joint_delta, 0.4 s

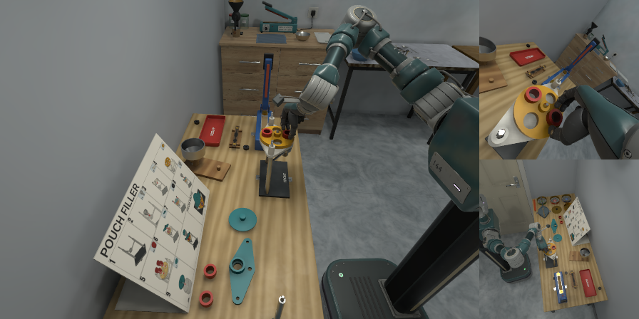R joints 130 50 -130 122 -96 102 -36, 449 -267 232, 3 -1 -100, 14 -99 2, 37, tips 15 21 124, 24 73 125, 6 73 125, -10 41 63, -21 39 59. Torso joints 632. Base. Camera 639 461 734, -3 -76 -65, -100 3 0

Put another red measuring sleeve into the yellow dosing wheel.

R565471544447565543421501t500500500i500500500m500499500r500500502l500500501
